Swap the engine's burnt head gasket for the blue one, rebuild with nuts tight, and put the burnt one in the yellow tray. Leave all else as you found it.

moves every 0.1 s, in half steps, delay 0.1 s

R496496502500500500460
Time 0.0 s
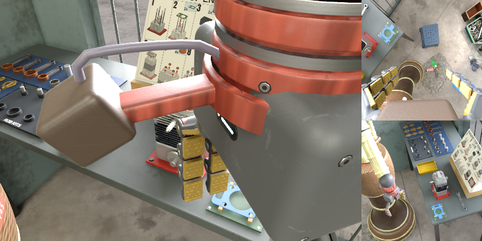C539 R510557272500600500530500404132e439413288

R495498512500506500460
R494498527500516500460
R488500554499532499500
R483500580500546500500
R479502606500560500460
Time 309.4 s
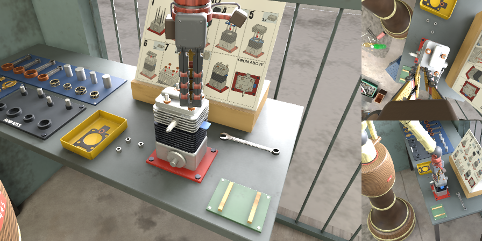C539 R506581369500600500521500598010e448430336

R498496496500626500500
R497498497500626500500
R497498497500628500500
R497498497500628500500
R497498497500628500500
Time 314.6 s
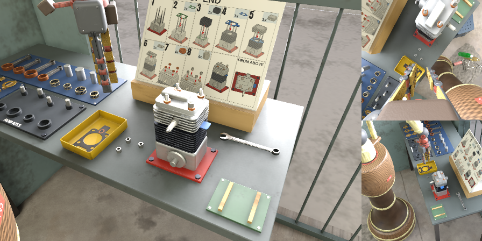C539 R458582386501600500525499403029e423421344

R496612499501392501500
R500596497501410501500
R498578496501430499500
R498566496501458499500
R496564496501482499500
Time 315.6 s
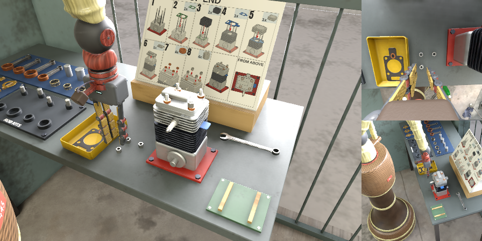C539 R458623386500600499588500453029e438453363

hold
R500496497
hold
hold
hold
hold
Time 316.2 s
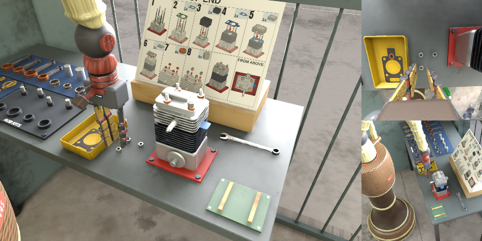C539 R457625386500600500588500453029e439455364

R499512499500498500495
R499526499
R499534499
R500528500
R499516499
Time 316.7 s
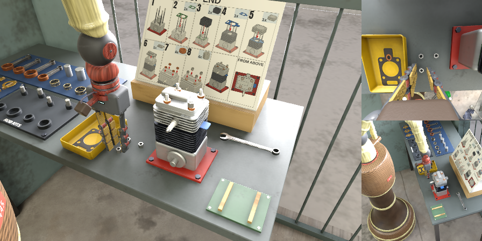C539 R458630387500600499588500453028e440459366

hold
hold
R498496496503500500483
hold
hold
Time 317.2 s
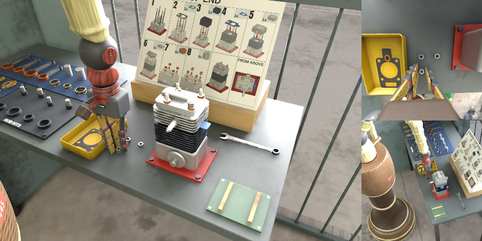C539 R457632386500600500588500453018e441461366

hold
hold
R499496499
R499496499500500500495
hold
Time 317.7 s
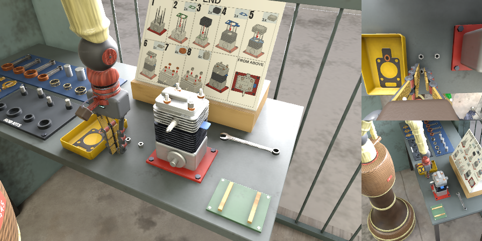C539 R457632386500600500588501453012e441461366

hold
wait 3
R500478497
R500458497
R499426499
R497408497
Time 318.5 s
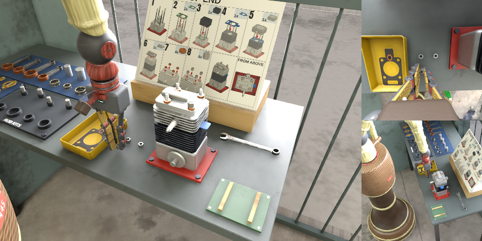C539 R457625386500600501588500453012e439454364

R499400499
R498410496499498501500
R500426497497484500500
R501434499497466500500
R499426499499440501500
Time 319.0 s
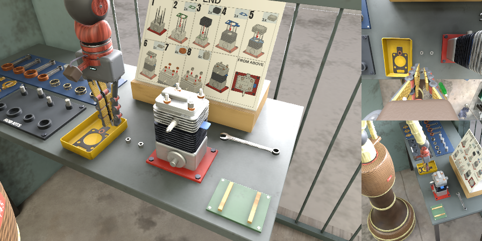C539 R458606386500600500592500460012e433440357

R499406499500418500500
R500388497500400500500
R504382496500392500500
R521394498499388501500
R543416501497386500500
